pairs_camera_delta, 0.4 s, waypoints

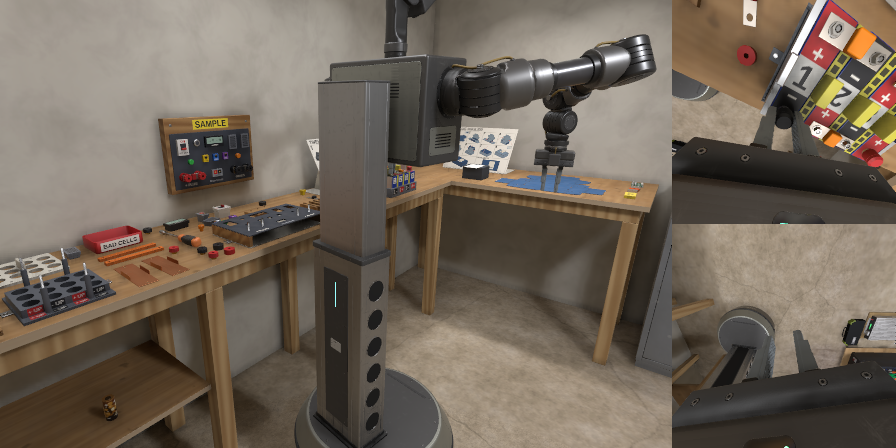R 697 -120 1323, 0 95 30, 90 13 -42, 27. L 269 -255 1949, 0 95 30, 41 -28 87, 23. Base. Camera 1321, 0 -95 -30

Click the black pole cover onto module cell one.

R: position x=+0 y=+0 z=+0 | L: position x=+0 y=+5 z=+2 grip=+10 | base forward=+0 left=+0 turn_left=+0.0
